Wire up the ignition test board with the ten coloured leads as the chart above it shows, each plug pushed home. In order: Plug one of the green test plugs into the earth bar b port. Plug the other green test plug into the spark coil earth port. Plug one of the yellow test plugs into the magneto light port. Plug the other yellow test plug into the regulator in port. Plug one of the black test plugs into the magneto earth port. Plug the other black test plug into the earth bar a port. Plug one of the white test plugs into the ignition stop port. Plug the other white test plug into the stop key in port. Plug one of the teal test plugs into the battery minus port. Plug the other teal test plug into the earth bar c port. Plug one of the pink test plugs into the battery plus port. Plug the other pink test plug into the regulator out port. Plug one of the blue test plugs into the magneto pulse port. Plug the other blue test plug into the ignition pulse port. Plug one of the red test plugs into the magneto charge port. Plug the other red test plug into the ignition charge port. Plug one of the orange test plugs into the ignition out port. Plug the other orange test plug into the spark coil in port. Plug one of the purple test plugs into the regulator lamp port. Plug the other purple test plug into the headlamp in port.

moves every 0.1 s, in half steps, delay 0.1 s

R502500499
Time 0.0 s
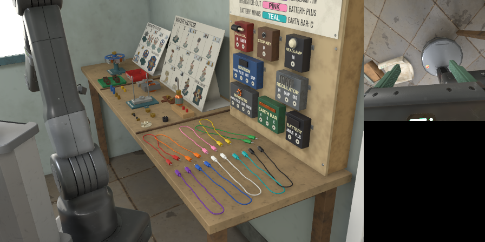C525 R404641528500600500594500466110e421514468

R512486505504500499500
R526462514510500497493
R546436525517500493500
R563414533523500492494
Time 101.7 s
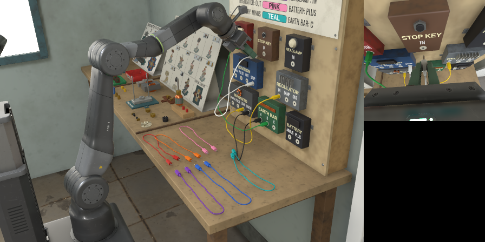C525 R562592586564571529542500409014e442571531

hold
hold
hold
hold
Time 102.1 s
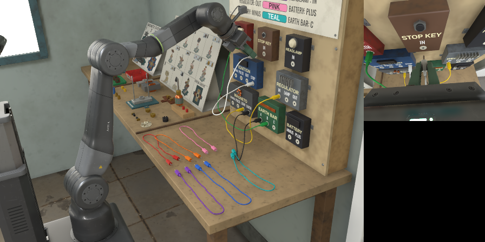C525 R562592586564571529542500409014e442571531

hold
hold
hold
hold
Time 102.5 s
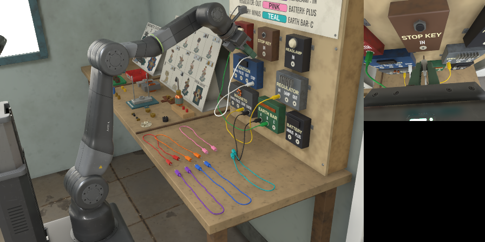C525 R562592586564571529542500409014e442571531

hold
R500498500
R505498503
R509498504
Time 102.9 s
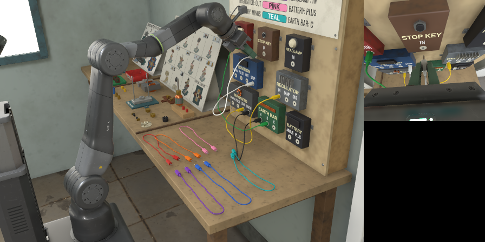C525 R562592586565571529542500409014e442571531

R509498504500498500500
R507498504
R507498502
R509498502
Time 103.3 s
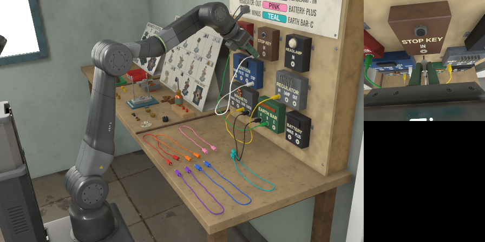C525 R564592587564571530542500409014e445572533

R509498504
R507498504
R507498502
R509498504500500500500
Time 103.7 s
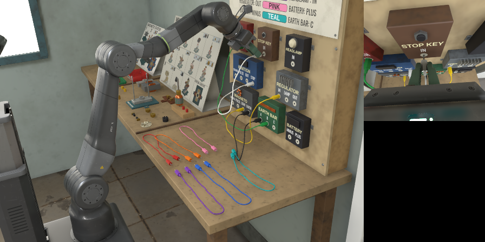C525 R567592588564571530542500409014e447573534

R510500506
R510500506
R510500506
R512500505
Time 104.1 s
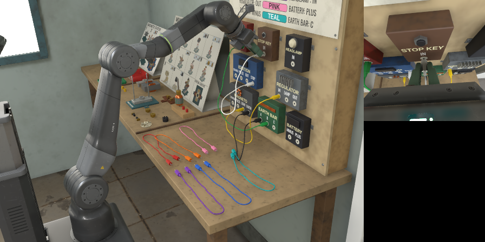C525 R568592589564571530542500409014e449574536

R514502507
R515502509501500498500
R515502509
R519502509
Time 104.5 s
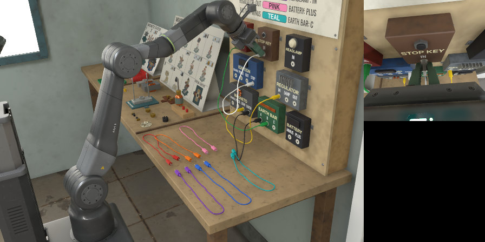C525 R570592589564571529542500409014e451576537

R524502512503498495500
R526502512
hold
R505504503500500500500
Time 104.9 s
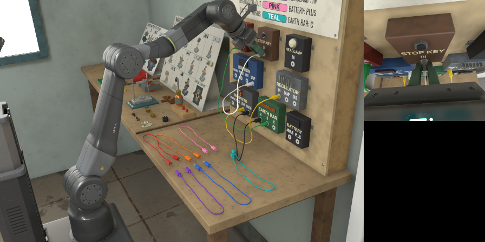C525 R570592589563572529542500409014e453576538

R505502503501500498500
hold
hold
hold
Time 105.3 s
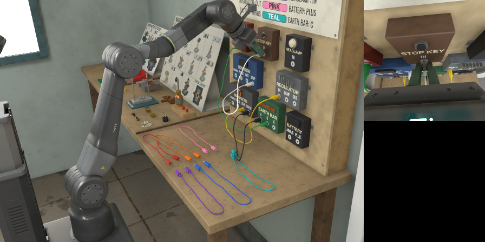C525 R570592589563572529542500409014e452576537

hold
R507502504501500496500
R510502506502500493500
R512500507505500495500
R515500509
R517500508503500495500
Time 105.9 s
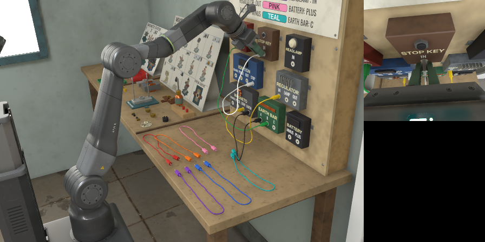C525 R570592589564571530542500409014e451575537

hold
hold
R510500506
R505500503
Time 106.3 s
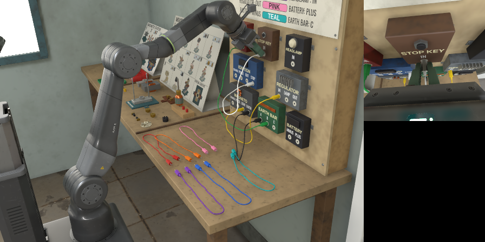C525 R570592589564571530542500409014e451576537

R501500502
R500500500501500498513
R500500500
hold
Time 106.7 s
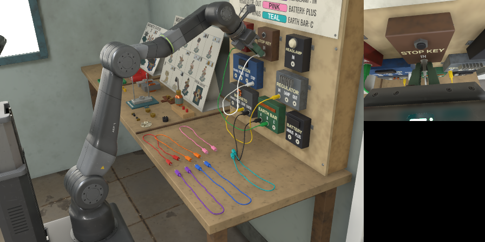C525 R570592589565570530542500409014e450575536

hold
R495498497
R481494492
R467492484
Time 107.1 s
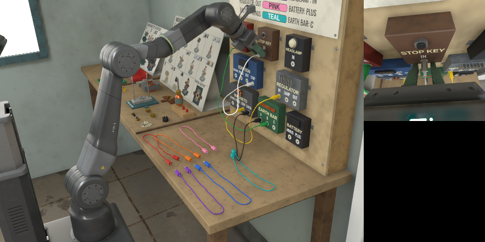C525 R569592589565570530542500409027e450575536

R445490473
R429492465
R413502455499496498500
R408522448500488500500
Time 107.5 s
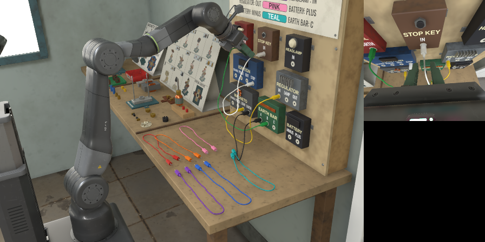C525 R557591583565569531543500410027e439570529

R415550444500478500500
R429574444500470500500
R438588446501466502500
R445594448501464502500
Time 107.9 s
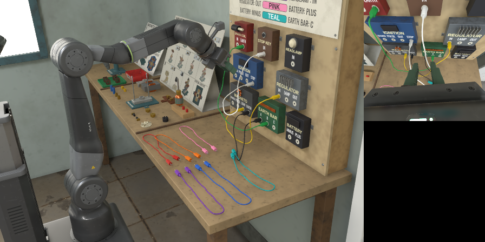C525 R539603571559569542558500419027e419565515

R454598450498462501500
R465604453498460501500
R482608461499458502500
R500612467499456502500
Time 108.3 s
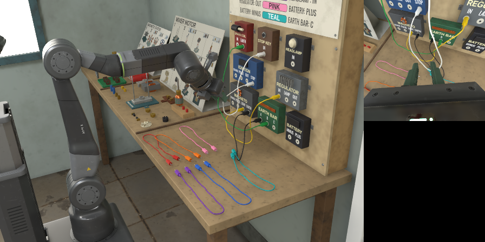C525 R530626561544569557579500439027e413565511

R519612476500456500500
R533610483500456500500
R539610492500458500500
R539608498500458500500
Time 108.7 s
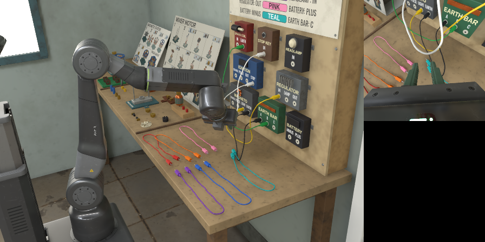C525 R535651556523569569595501468027e434567514

R530596502499462498500
R520580507499468498500
R509560510500476500500
R503544512500484500500
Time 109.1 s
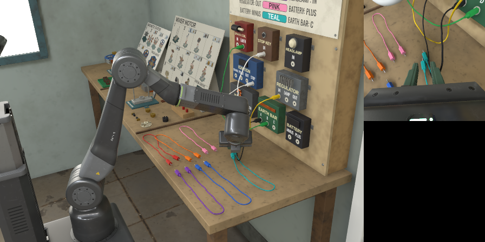C525 R541671557504569573600500494027e459576516

R498522507
R499504502498498499500
hold
R498498501500500500500
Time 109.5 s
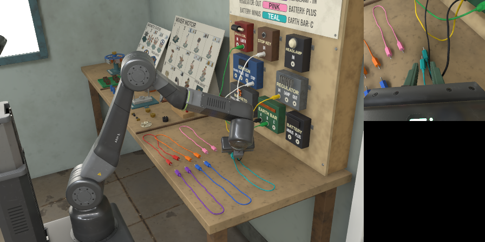C525 R542675558500569572600500500027e465579517

hold
R498500501
R492508508498498501500
R486518516496496499500
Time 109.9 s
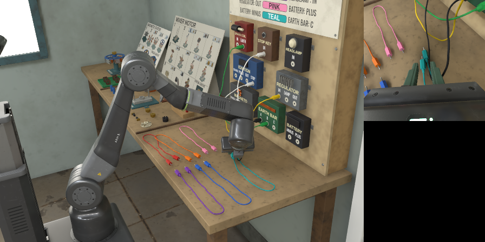C525 R541675558500569572600500500027e465579517

R487520514498496499500
R488516509
R486508504
R486502502
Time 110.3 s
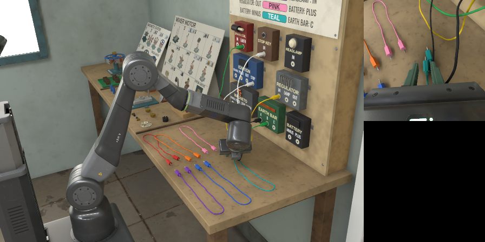C525 R539680561498570571600500502027e466579519

R485500500498500501500
R485502500
R490506501
R494510500
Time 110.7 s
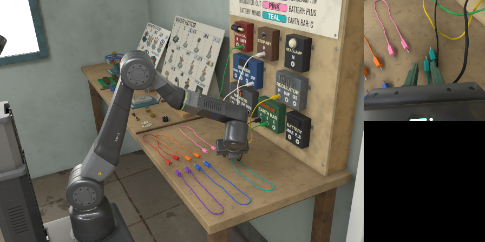C525 R536680561499571571600500502027e464578519

R496510499
R496510499501498502473
hold
R498498501500500500500
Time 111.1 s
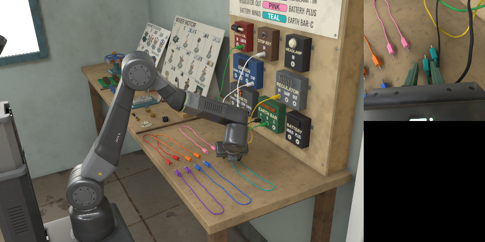C525 R536682561498570571600500503026e465579519

hold
hold
hold
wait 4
R485474491500508500500
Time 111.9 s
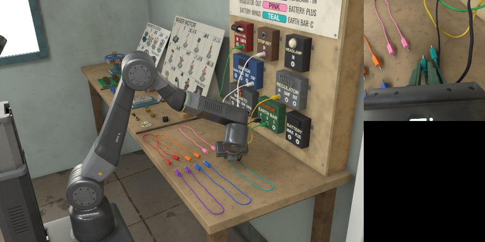C525 R536682561498570571600500503014e465579519

R476448479500518500500
R484420471499534498500
R503404466500544500500
R530406465500550500500
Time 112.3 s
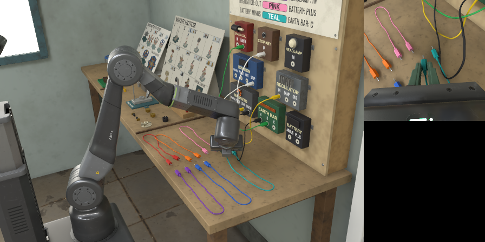C525 R533671557509570571599500488014e453573516

R556420469500552500500
R567434470500554500500
R568448469500554500500
R568464469500554500500
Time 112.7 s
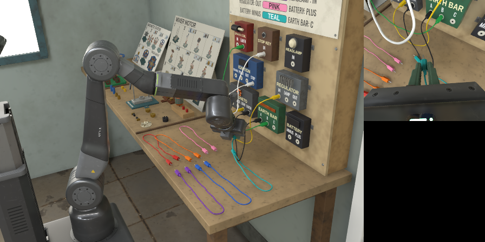C525 R544653550534570562587501451014e440568514

R571480471499554498500
R584504482498552499500
R594526494498548501500
R589540507500536500500
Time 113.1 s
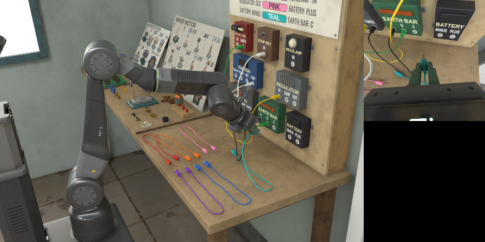C525 R560649544556571543561500421013e442569516

R575544517499524498500
R555538519499516498500
R535530516499508498500
R517514508
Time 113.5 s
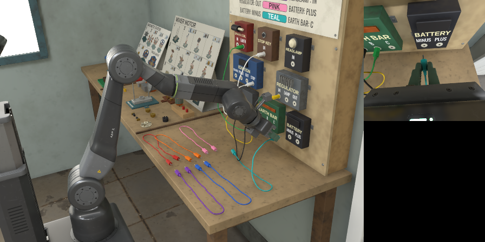C525 R577657546564571531543500410013e456575522

R503504503500500500500
hold
hold
hold
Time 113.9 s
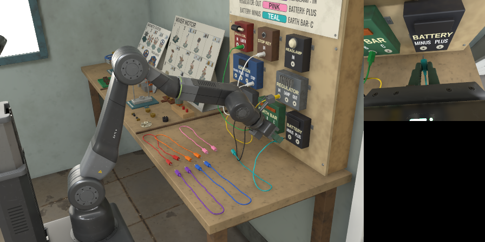C525 R579659547564571530542500409013e459576523

hold
R500500500499502504500
R502502501494502510500
R505502503491500515500
R505502503492500517500
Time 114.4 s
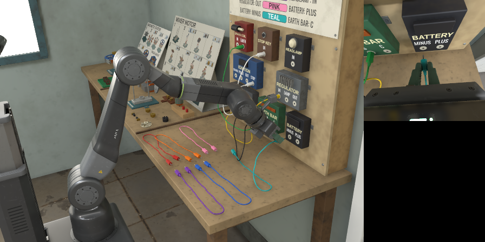C525 R580660548561575528542500409013e460577524

R505500503492502517500
R505500503492502517500
R504500501492502517500
R504500501491502515500
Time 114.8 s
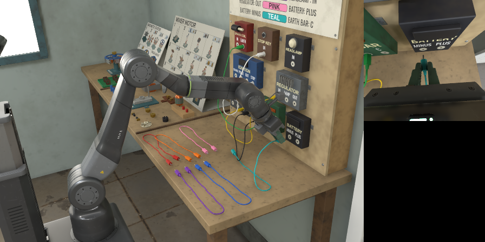C525 R582660548551583522541500409013e464579526

R505500503493502514500
R507498504
R508500506
R508498506
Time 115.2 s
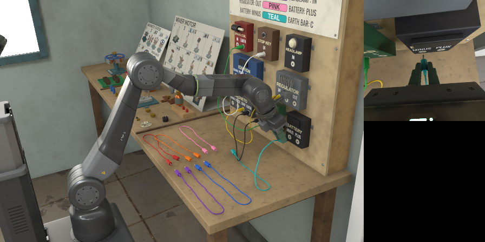C525 R583661549544588518540499408013e469582528

R507498504
R507498504
R512498505
R498500501499500498500
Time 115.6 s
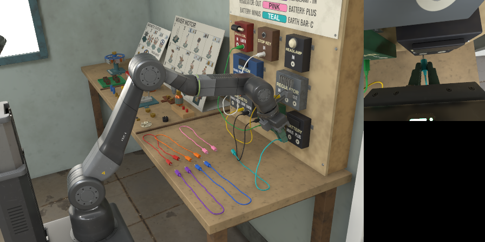C525 R584661550542589518540500408014e470583529

hold
R498500499501500498500
hold
hold
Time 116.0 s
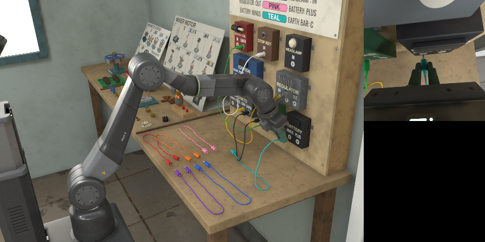C525 R584661550543588518540499408014e470583529

hold
R500498500
R501498502
R502498501
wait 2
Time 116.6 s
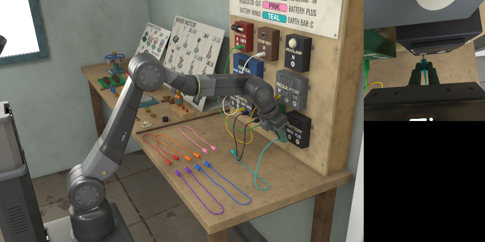C525 R584661549543588518540500408014e470583529

R503498503
R504498501
R502500501
R503500503
R503498503
R503496503
R502496501
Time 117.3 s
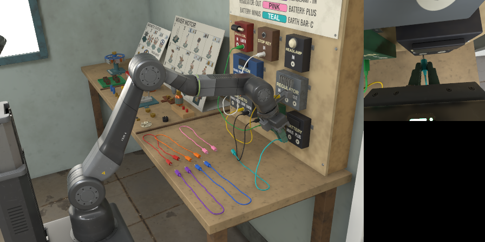C525 R584661549543589518540499408014e470583529

R504498501
R504498499
hold
R504500499
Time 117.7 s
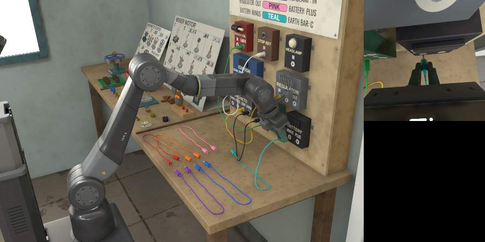C525 R584661549542589518540500408014e471583529

hold
R504502501
R503502503
R502502506
R502500506
R502498506
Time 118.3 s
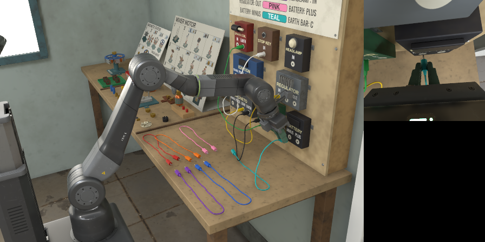C525 R584661549543588518540499408014e470583529

R500496508
R500494508
R502492506
R502492501
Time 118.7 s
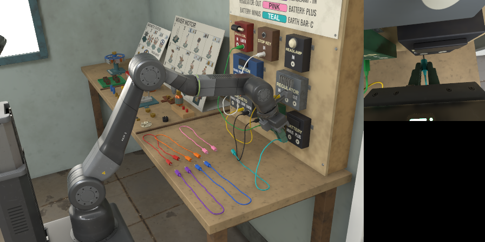C525 R584661550543589518540499408014e470583529

R504492501
R504496501
R502498501
hold
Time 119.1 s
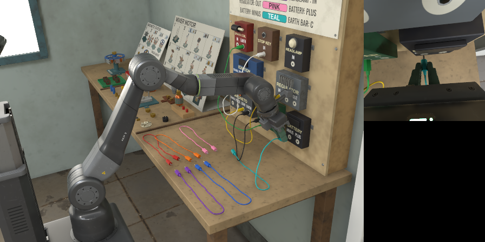C525 R584660550542589518540500408014e470583529

hold
hold
R504496501
R505496497
hold
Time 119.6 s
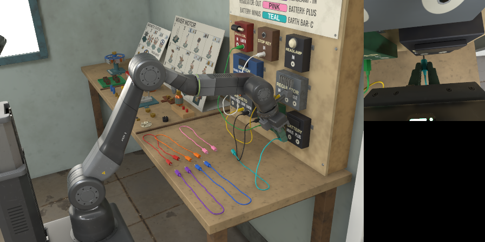C525 R584660550542589518540500408013e470583529

R502498501
R503500503501500498500
R503498503504500499500
hold
